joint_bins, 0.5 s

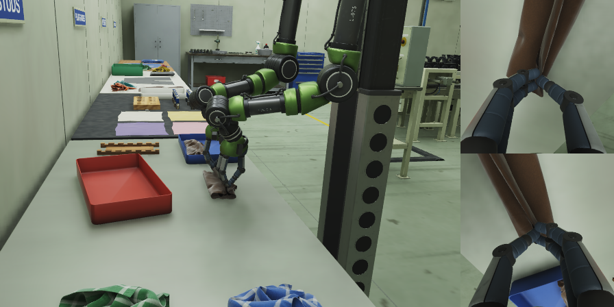R joints -17 -1 81 21 -108 33, 383 -90 870, 10 3 -99, 96 -27 9, 0, tips 0 -4 146, 12 5 147, -12 2 146. L joints -18 -3 82 21 -107 33, 367 87 867, 10 -3 -99, -96 -25 -9, 0, tips 0 7 147, 12 -4 147, -12 -5 147. Torso joints 830. Base. Camera 637 1257 1316, -22 -93 -29, -98 21 4

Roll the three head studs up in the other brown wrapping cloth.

132 136 115 128 130 123 0 128 128 128 128 128 128 128 128 128 130 133 121 129 128 126 0 128 128 128 128 128 128 128 128 128 128 128 128 128
